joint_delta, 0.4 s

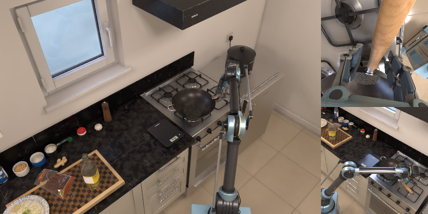R joints 4 30 85 13 96 64, 1023 5 120, -10 22 -97, -92 -39 0, 60. Camera -619 302 1532, 72 7 -69, 7 -100 -2

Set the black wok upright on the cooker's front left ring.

R508530376500501492500
